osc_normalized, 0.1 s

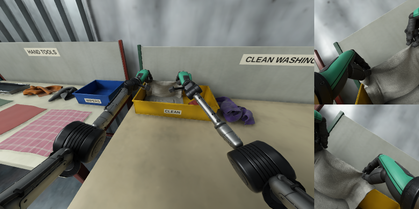R 851 -60 976, 78 19 -60, 60 7 80, 0, tips 16 38 125, 21 54 127, 4 52 126, -13 47 121, -28 49 109. L 867 123 979, 75 -31 -59, -57 16 -81, 0, tips 15 -36 125, 18 -52 126, 4 -50 126, -13 -47 122, -28 -49 110. Base. Head 6 24. Camera 178 9 1253, 81 9 -58, 10 -100 -2

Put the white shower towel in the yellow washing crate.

[-0.024, 0.000, -0.005, -0.004, 0.038, -0.001, 1.00, 0.000, 0.000, 0.000, 0.000, 0.000, 0.000, 0.000, 0.000, 0.000, 0.000, 0.000, 0.000, 0.000, 0.000, 0.000, -0.026, -0.003, -0.008, 0.008, 0.030, -0.001, 1.00, 0.000, 0.000, 0.000, 0.000, 0.000, 0.000, 0.000, 0.000, 0.000, 0.000, 0.000, 0.000, 0.000, 0.000, 0.000, 0.000, 0.000, 0.000, 0.000, 0.000]
